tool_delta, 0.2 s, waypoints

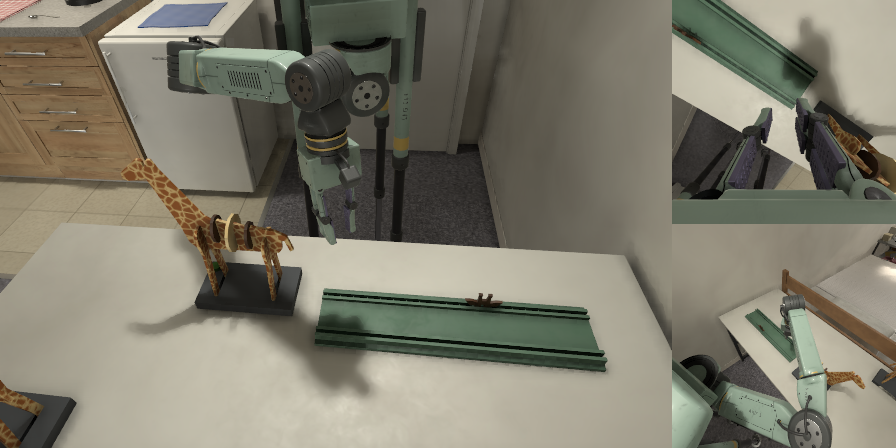R -19 493 513, 7 99 -14, -90 0 -43, 30. Base. Camera 704, -3 69 72, 100 5 0

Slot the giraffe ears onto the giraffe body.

R529459515503505482500 B500500500
